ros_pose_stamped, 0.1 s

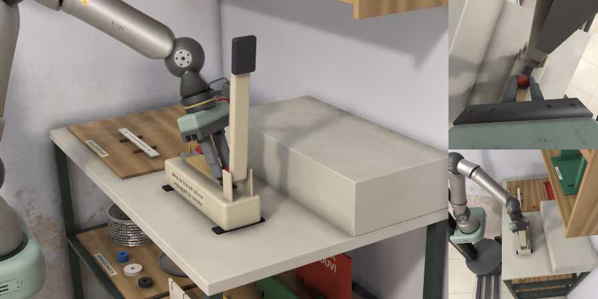R 463 -241 99, 16 -30 -94, -88 -47 0, 25. Base. Camera -121 -1436 645, 41 84 -36, 89 -46 -4
pose: {position: {x: 0.4631, y: -0.2406, z: 0.0995}, orientation: {x: 0.845, y: -0.506, z: 0.148, w: 0.090}}
gripper: {position: 0.0249}
base: {forward: 0.0000, left: 0.0000, turn_left: 0.000}

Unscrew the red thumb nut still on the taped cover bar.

pose: {position: {x: 0.4625, y: -0.2409, z: 0.0995}, orientation: {x: 0.927, y: -0.332, z: 0.163, w: 0.060}}
gripper: {position: 0.0154}
base: {forward: -0.0001, left: 0.0001, turn_left: 0.000}
